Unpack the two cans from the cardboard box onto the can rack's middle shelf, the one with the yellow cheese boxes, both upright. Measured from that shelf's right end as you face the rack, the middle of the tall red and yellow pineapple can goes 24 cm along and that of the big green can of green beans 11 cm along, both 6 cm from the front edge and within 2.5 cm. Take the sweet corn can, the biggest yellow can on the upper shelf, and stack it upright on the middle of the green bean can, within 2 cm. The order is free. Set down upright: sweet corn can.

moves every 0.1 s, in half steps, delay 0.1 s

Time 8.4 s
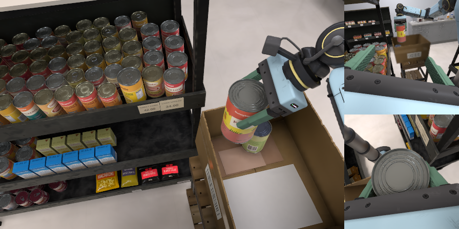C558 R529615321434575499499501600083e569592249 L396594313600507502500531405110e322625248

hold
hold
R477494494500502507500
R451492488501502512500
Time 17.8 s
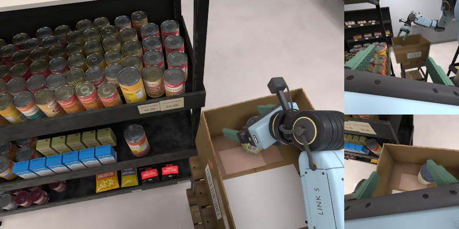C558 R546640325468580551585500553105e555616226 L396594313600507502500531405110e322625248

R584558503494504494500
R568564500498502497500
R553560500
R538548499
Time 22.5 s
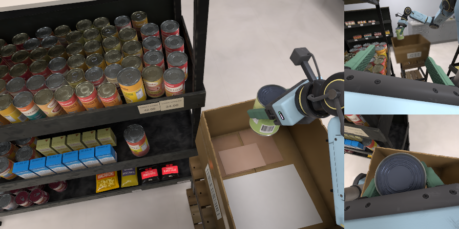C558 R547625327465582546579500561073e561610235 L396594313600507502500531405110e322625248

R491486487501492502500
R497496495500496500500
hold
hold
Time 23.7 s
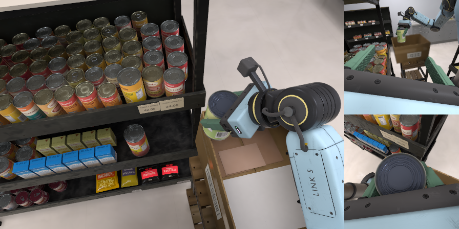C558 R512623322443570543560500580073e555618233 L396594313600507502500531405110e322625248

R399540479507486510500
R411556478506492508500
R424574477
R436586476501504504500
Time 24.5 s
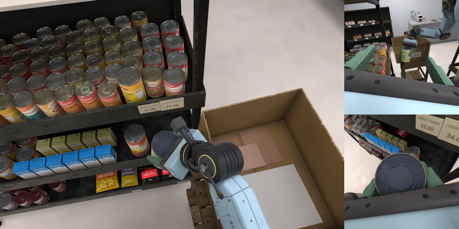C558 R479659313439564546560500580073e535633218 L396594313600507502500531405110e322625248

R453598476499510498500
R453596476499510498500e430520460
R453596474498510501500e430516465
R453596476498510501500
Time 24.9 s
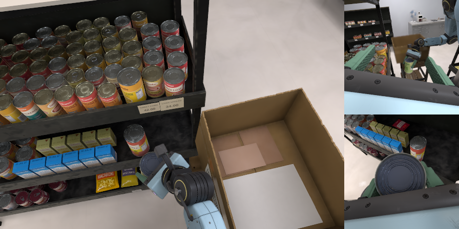C558 R469680308442564551566500575073e520638209 L396594313600507502500531405110e322625248

R456596481499510498500
R460596491499512498500
R475590520497516499500
R494580548496520498500
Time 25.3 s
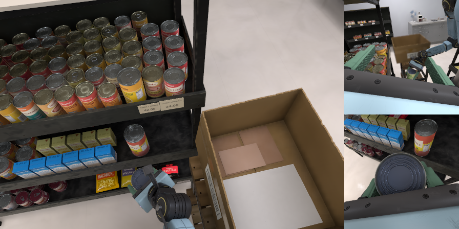C558 R462701310449565556574500567073e507642209 L396594313600507502500531405110e322625248

R512560571494522494500
R527542586494524494500
R535530592495524496500
R537528591495522496500
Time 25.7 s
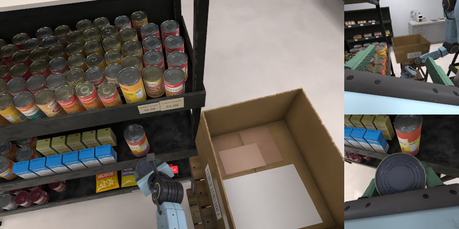C558 R466711326460569561583500555073e497648223 L396594313600507502500531405110e322625248

R535526592493522497500
R535526592493522497500
R535524592493522497500
R537524591493522497500
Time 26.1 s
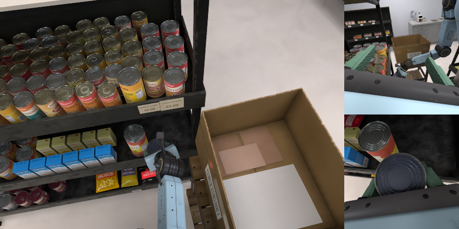C558 R474717346471573563591501541073e491650243 L396594313600507503500531405110e322625248

R536524589495522496500
R534526583495522496500
R524534564494516499500
R515542543496510498500
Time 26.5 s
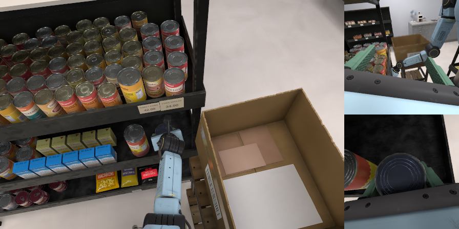C558 R480726365482576563596500526073e489646265 L396594314600507503500531405110e322625248

R508544519499506498500
R501538504
R503522498
hold
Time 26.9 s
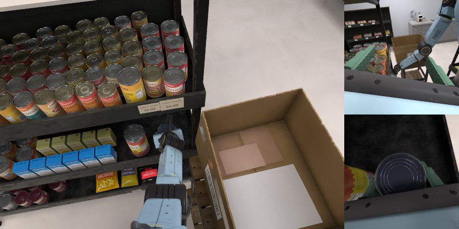C558 R480733367484576563597500525073e490642276 L396594314600507503500531405110e322625248

R502500499
hold
hold
hold
R503502501499500498500
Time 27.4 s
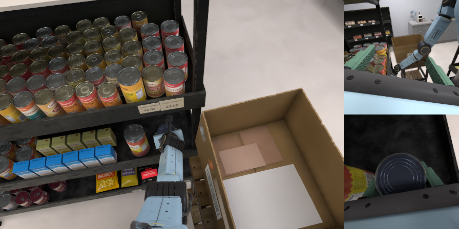C558 R480733367484576563597500525073e490642276 L396594314600507502500531405110e322625248

R503506501499500496500
R501508502
R499510498
R498510501
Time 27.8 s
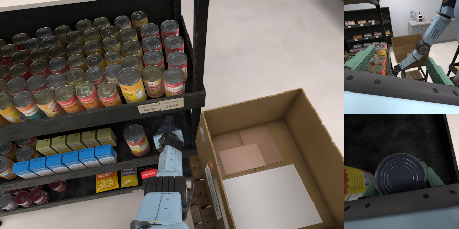C558 R480735367485576563597498525073e490640280 L396594313600507502500531405110e322625248

R502510499
R504506499499500498500
R499498498500500500500
R499498496500500500500
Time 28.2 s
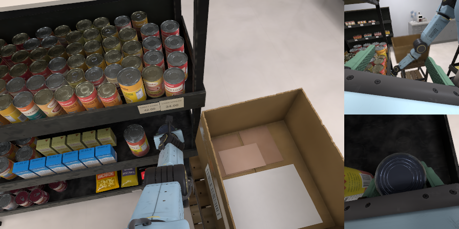C558 R480736367485576563597498525073e491638283 L396594313600507502500531405110e322625248

hold
hold
hold
R499498503
R501500502500500500527
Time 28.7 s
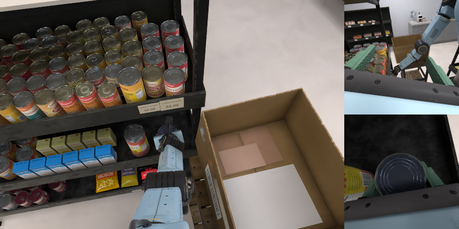C558 R480736367486577563597498525073e491639282 L396594314600507502500531405110e322625248

R503500501
hold
hold
hold
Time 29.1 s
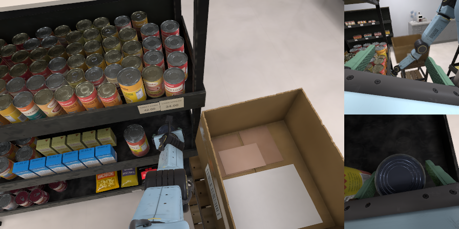C558 R481736367486576563597498525100e491638282 L396594313600507502500531405110e322625248

hold
R497480502503494501500
R497456502506490501500
R495438489504486502500
R489430473504480502500
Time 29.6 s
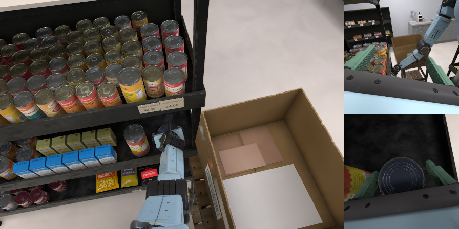C558 R480727366481575563595498531100e492644270 L396594313600507502500531405110e322625248

R485434450501474502500
R480442424498468501500
R477444412498468501500
R477442412499468503500
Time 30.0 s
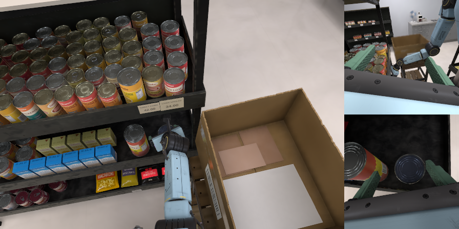C558 R477713352468575558586499550100e500649250 L396594313600507502500531405110e322625248

R476438417503472505500
R476432425508478509500e534494422
R479424432515484514500e528490421
R480416441520490518500
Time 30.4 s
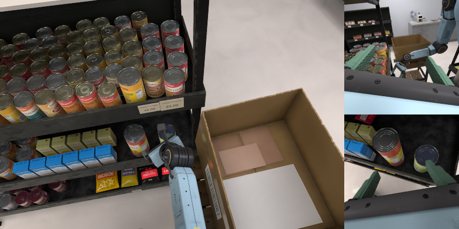C558 R472698335454569556577500564100e507648232 L396594313600507502500531405110e322625248

R482416452523496520500
R483416461526498524500
R484414465528500524500
R485410471528502524500
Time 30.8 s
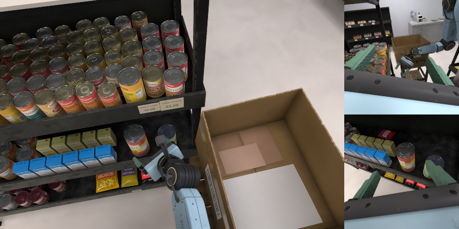C558 R469681326445553565576500565100e512643216 L396594313600507502500531405110e322625248

R489402481527504523500
R493396493527504523500
R496392508523506520500
R500392522520506518500
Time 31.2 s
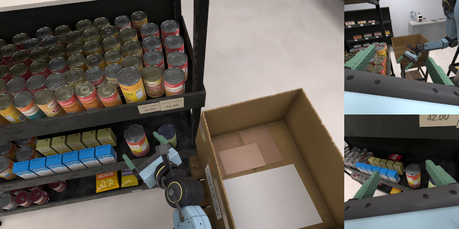C558 R467660322440529575578499563100e515640209 L396594313600507502500531405110e322625248

R505398535516506513500e477514520
R508404548513508508500e469524536
R508410555509508506500e469528555
R510418558506508506500e471528568
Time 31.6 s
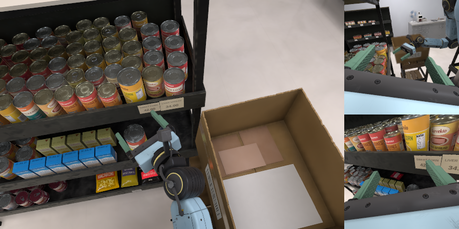C558 R468637331443516580581500558100e509644217 L396594313600507502500531405110e322625248

R512428557505506504500e475524570
R511436548505506504500e481518568
R509450538e486512555
R506466527503504501500e489506541
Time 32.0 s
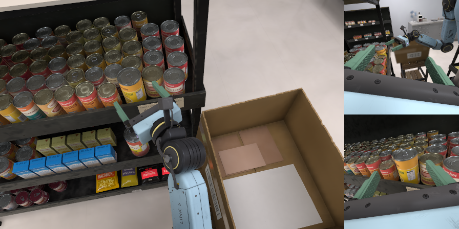C558 R471622342446511583584500554100e505648231 L396594313600507502500531405110e322625248

R503482515
R501494504
hold
hold
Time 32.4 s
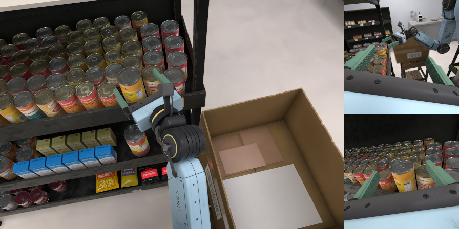C558 R471619345447510584585500553100e504649234 L396594313600507502500531405110e322625248

R489510512500500500488
R479518526
R473520535
R474518537
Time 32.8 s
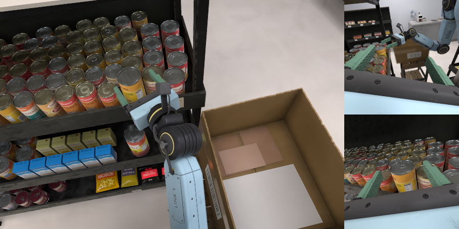C558 R467622350447510584585500553088e501649238 L396594313600507502500531405110e322625248

R479514533
R484510526
R490506514
hold
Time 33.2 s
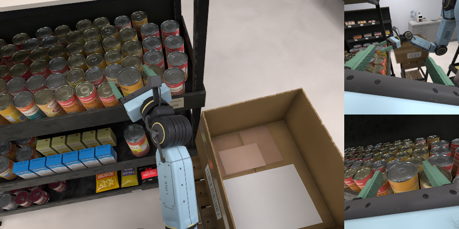C558 R464624356447510584585500553088e499649242 L396594313600507502500531405110e322625248

hold
hold
hold
R500502500500500500460
R500502500500500500460
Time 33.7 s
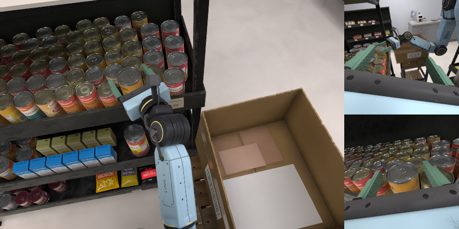C558 R464624356447510584585500553087e499649242 L396594313600507502500531405110e322625248

R500500500500500500460
R500500500500500500460
R500500500500500500490
R500500500500500500490
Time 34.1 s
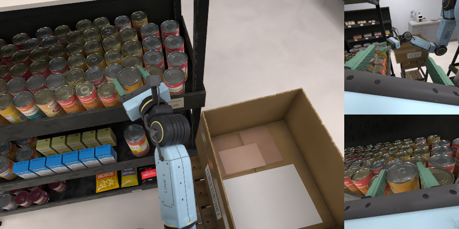C558 R464624356447510584585500553064e499649242 L396594313600507502500531405110e322625248

R500500500500500500490
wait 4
R502478499
R501456497
R498440487500496500500
R498440472501492502500
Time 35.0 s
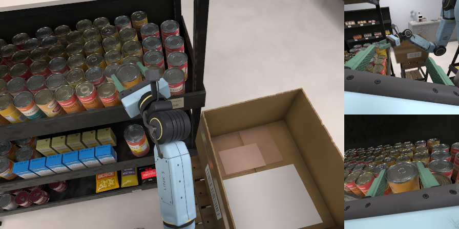C558 R464615354445511583583500555064e498649245 L396594314600507502500531405110e322625248

R498458451501484502500
R497482435500480500500
R497496442500482500500
R497498456503486501500
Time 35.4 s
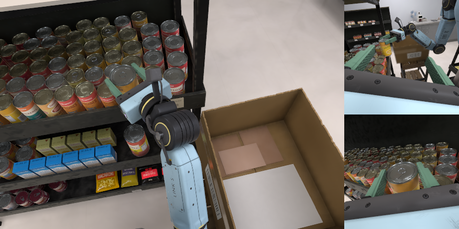C558 R463611342435511575576500565064e506648241 L396594313600507502500531405110e322625248

R497500478503492501500
hold
R500500500
hold
R499500496500498500500
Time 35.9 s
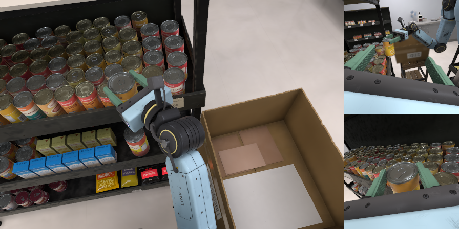C558 R463612340433510574574500567064e508648239 L396594313600507502500531405110e322625248

R503506476502494503500
R509516456507490507500
R512536443508494509500
R512558443506500506500
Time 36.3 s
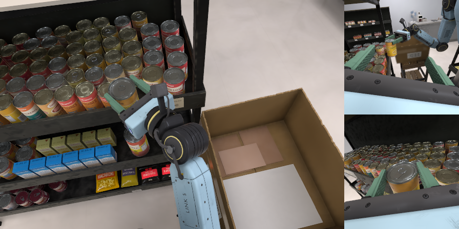C558 R464614333430506571571500571064e512646227 L396594314600507502500531405110e322625248

R511584459501512502500e474480401
R510600479499522498500e448484417
R508604497495530496500e437488439
R506600508491534494500e433492461
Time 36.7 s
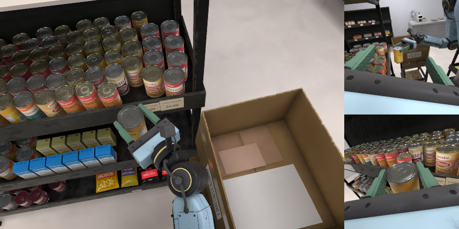C558 R467634326439505579579500561064e503642208 L396594313600507502500531405110e322625248

R508596512488534493500e428496476
R508596512488534493500
R508596512489534495500
R508594512491534497500
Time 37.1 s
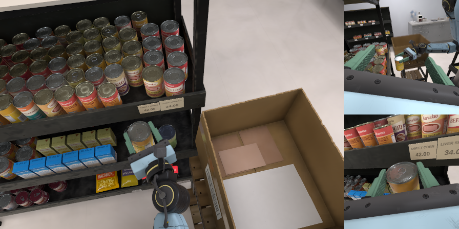C558 R469658329465515593594500535064e489641204 L396594313600507502500531405110e322625248

R511592519492532498500
R515588529492532498500
R519576538496528501500
R521566546498522501500
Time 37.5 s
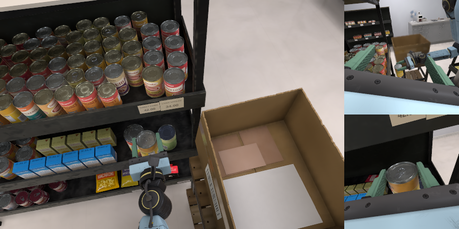C558 R471675334486520597599500514064e488644212 L396594313600507502500531405110e322625248

R529558553502518499500
R529548558504516499500
R528540563507514500500
R526536564507514500500
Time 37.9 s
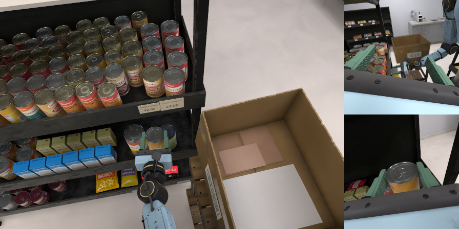C558 R477688346499518598600500501064e500649230 L396594313600507503500531405110e322625248

R528534563507512500500
R524532561507510500500
R516524552506508498500
R505514540503506501500
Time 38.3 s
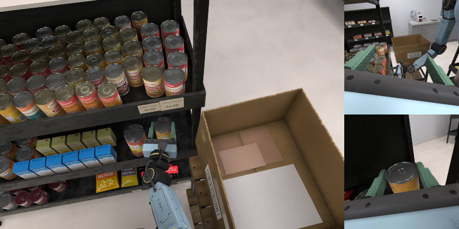C558 R482695360507512599600500493064e501649249 L396594313600507503500531405110e322625248

R502506521
R502500506500500500500
hold
R499498498
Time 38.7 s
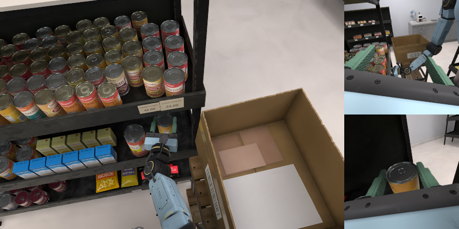C558 R482697364509511599600500491064e500649253 L396594313600507502500531405110e322625248

hold
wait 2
R497498499
hold
hold
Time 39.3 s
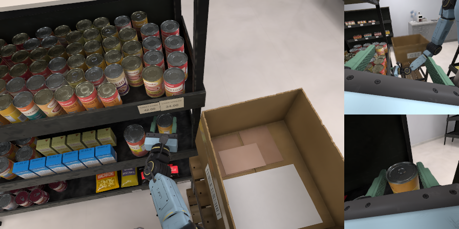C558 R482697364509511599600500491064e500649252 L396594313600507502500531405110e322625248

hold
R501502502
R501504504
R499506506
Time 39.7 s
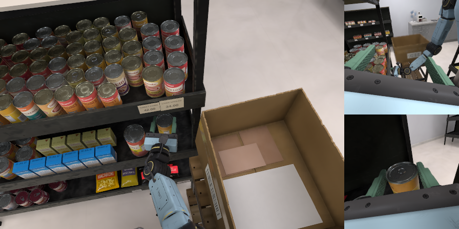C558 R482698364509511599600500491064e500648253 L396594313600507502500531405110e322625248

R499508503
R500510500
R502510499
R500498500
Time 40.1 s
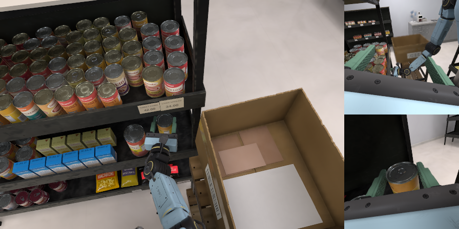C558 R482699365509511599600500491064e499648256 L396594313600507502500531405110e322625248

hold
R500498500
hold
hold
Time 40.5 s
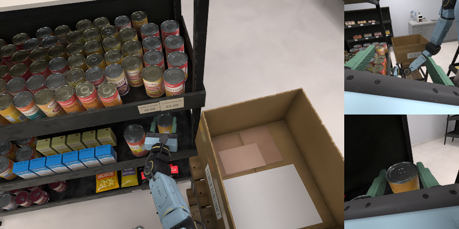C558 R482699365509511599600500491064e499648255 L396594313600507502500531405110e322625248

hold
R500500500500500500531
hold
hold
hold
